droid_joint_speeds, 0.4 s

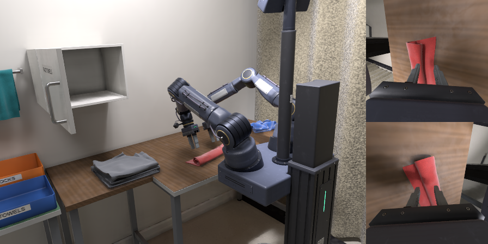R joints -2 67 18 66 -30 80 -61, 505 -83 75, -39 -1 -92, -92 -3 39, 36. L joints -1 66 19 68 -29 78 -57, 499 77 75, -39 -1 -92, 92 2 -39, 36. Torso joints 537. Base. Camera -707 957 665, 80 -53 -28, -57 -82 -6

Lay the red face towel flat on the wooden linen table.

[-0.05, -0.46, -0.08, 0.88, -0.27, -0.87, 0.39, 0.67, -0.10, -0.44, -0.11, 0.84, -0.29, -0.84, 0.42, 0.68, 0.000, 0.000, 0.000, 0.000]
